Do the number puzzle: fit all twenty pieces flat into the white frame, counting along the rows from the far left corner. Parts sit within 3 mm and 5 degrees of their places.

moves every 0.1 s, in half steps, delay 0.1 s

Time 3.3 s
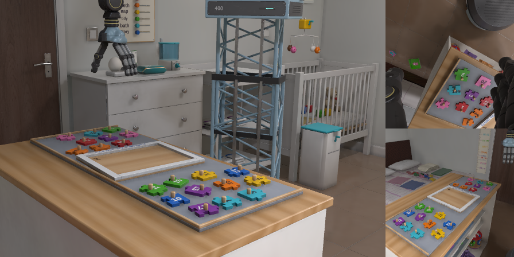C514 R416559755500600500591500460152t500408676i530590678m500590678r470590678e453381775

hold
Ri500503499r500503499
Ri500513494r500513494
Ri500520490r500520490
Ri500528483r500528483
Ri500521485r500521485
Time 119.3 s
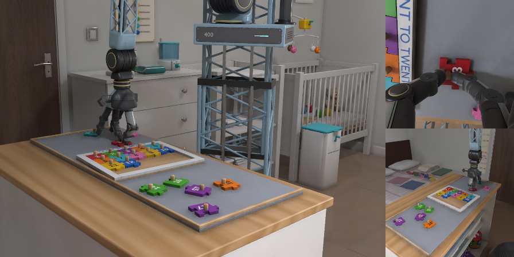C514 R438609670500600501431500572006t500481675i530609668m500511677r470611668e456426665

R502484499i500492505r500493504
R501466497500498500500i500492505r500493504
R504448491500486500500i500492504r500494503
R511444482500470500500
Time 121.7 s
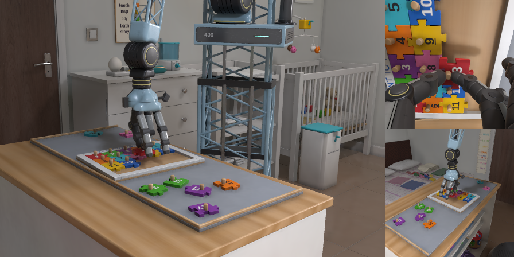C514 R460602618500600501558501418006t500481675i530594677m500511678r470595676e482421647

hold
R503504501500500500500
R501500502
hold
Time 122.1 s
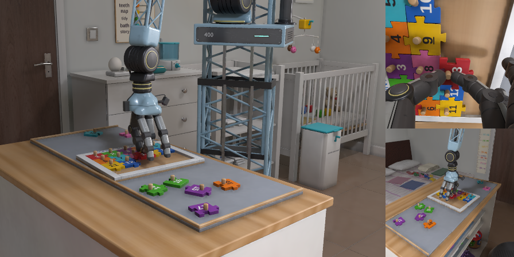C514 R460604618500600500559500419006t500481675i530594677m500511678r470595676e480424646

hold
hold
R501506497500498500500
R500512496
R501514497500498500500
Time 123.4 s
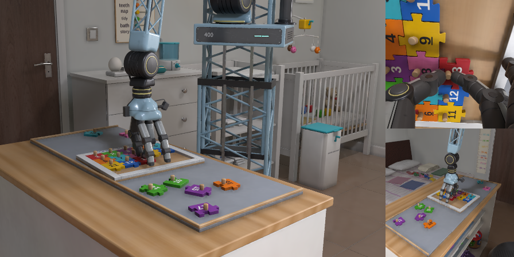C514 R460608618500600500560500420006t500481675i530594677m500511678r470595676e479427645

Rt500499500m500499500
Rm500501500
hold
R501498502t500499500m500501500
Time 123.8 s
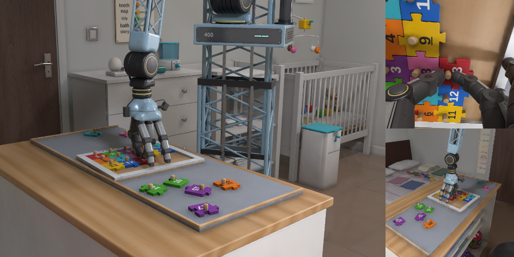C514 R460608617500600500560500420009t500480676i530594677m500512678r470595676e479428645

R500494500m500501500
R500486500t500495500i500502499m500506500r500502499
R501476497500502500500t500495500i500516492m500508500r500514492
R503460480500512500500t500496500i500522487r500520489
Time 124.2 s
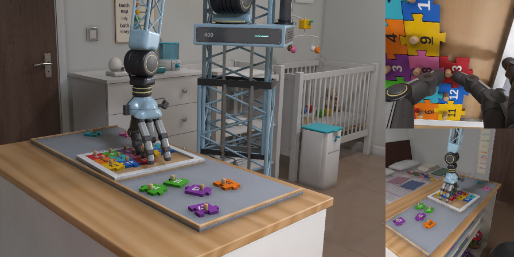C514 R460606617500600500560500420015t500477676i530596676m500516678r470596675e479426645

R508448457500526500500t500499500i500520487m500504500r500518489e551468490
R514458423502544499500t500501500i500515489m500502500r500513491e572486469
R520476397503562501500i500510492r500511492e581512452
R520492376503574501500i500506495r500508494e588536440
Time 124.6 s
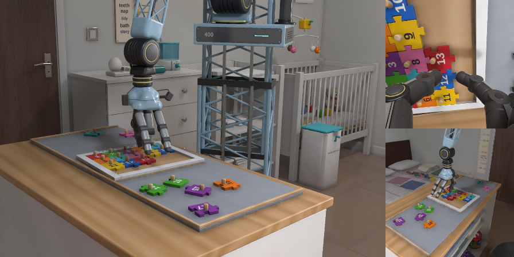C514 R462597606501600500539500408022t500475676i530620661m500521678r470617663e488421643

R522498366500580500500i500503497r500505496e593550437
R525500365498582501500
R523502365498580501500r500502498
R522504371498576501500
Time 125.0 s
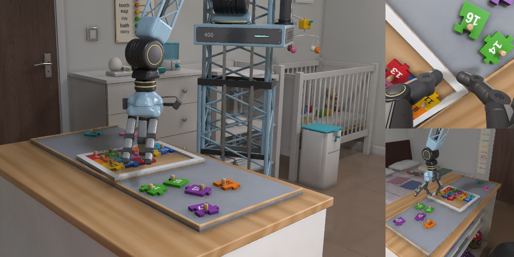C514 R467597578500600501481501402022t500476676i530624657m500521678r470623659e507431631

R519510382498572501500
R514520407498556501500r500503497
R510526437498538501500
R503524469498520501500
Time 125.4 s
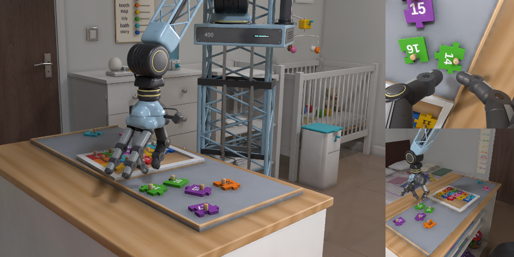C514 R471600556500600501439501421022t500476676i530624657m500521678r470622659e520447622

R499518489498508501500
R497510499
R498504501
hold
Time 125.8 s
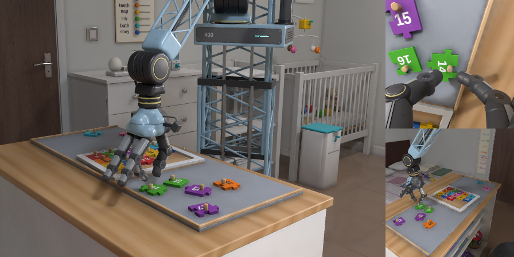C514 R471603553500600501434501425022t500476676i530624657m500521678r470622659e521454620

hold
R500512500
R500524500
R500530500
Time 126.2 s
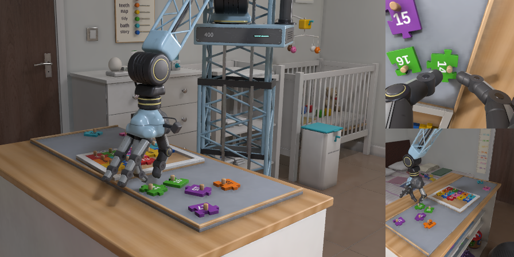C514 R471605553500600501434500424022t500476676i530624657m500521678r470622659e521454620

R500526500t500501500m500499500r500502498
R499520503t500504500m500495500
R498512501
R500504500t500504500m500495500r500503497
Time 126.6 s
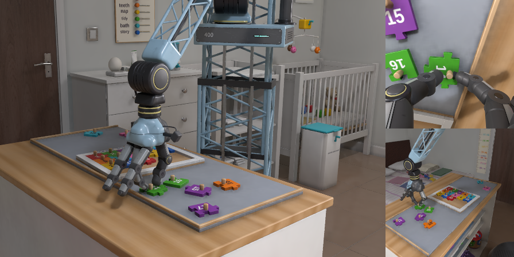C514 R471610553500600501435500424018t500478676i530624657m500519678r470621660e520458619

Rt500504500m500495500
Rt500504500m500495500
Rt500504500m500495500
Rt500501500m500499500
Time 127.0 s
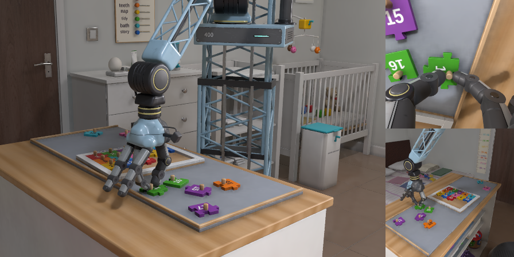C514 R471610553500600500435500424009t500482676i530624657m500514678r470621661e520459619

Rt500502499i500499501m500496498r500503497
R500500500t500505498i500494505m500491496r500500499
R498484501t500507497i500493506m500488495r500496503
R500464504500504500500i500492506r500494505e514472504
R500444521500514500500i500492506r500495504
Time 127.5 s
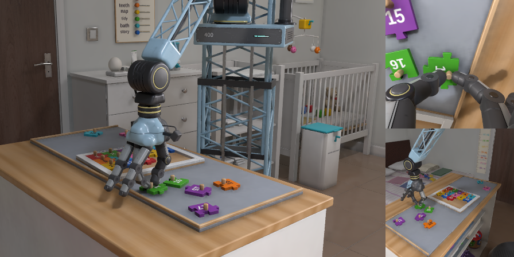C514 R471608553500600500434500425007t500483675i530619662m500513678r470615665e520458619

R502440540500528500500i500492506r500496503
R500452569500548500500i500492505
R499472597502566499500i500492505r500497502
R498490616502578499500i500492505
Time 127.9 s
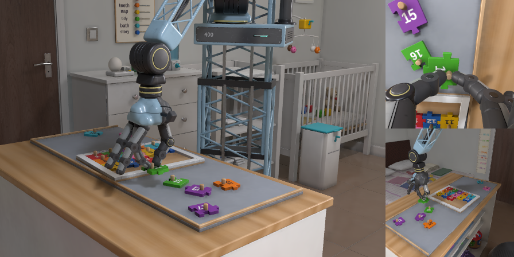C514 R471597564500600500417500445006t500483675i530609669m500513678r470610669e524445622

R500496624502586499500i500492505e523452517
R501500628503588501500i500492504r500499500
R501500628503588501500i500493503r500499501
R500502626502588499500i500494502r500497502
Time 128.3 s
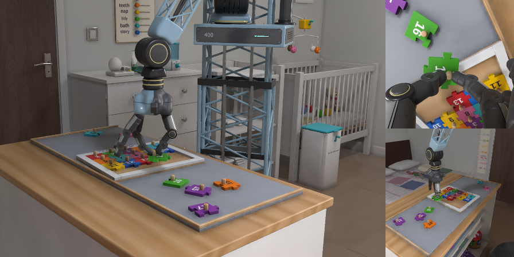C514 R471596590500600500400500504006t500483675i530599674m500513678r470607670e528434626

R498502627502588499500i500496502r500496502
R498506623502584499500r500499501e486476512
R500512610503576501500r500499500
R500524587503558501500
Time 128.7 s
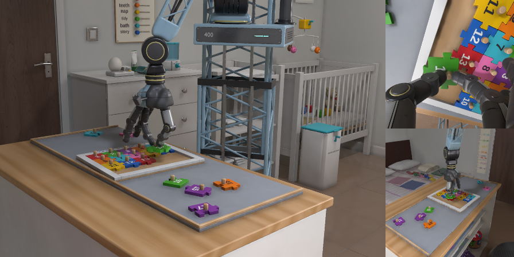C514 R471597616500600500422500562006t500483675i530595676m500513678r470606672e525426630

R499530560500540500500t500507498r500501499
R500530532500522500500
R500522512
R501512502
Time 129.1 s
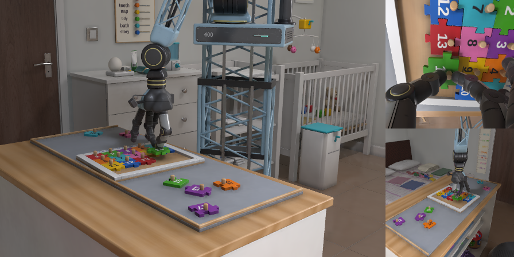C514 R471603627500600500440500580006t500483676i530594676m500513678r470602674e518427630

hold
hold
hold
R502506499500502500500
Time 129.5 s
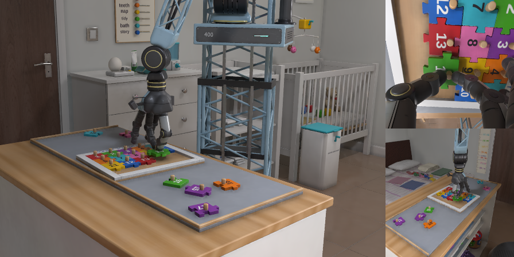C514 R471604627500600500440500580006t500483676i530594676m500513678r470602674e517428630

R502512499500504500500
R500514500
R500512500
R500510500
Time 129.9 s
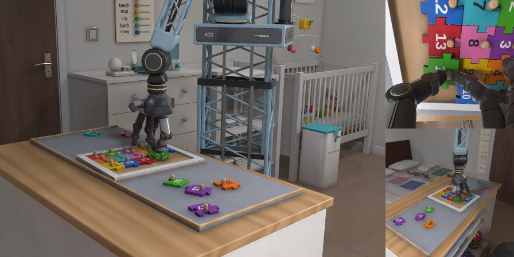C514 R471606627500600500442500581006t500483676i530594676m500513678r470602674e517429629

R500508500
R500506500
R500504500
hold
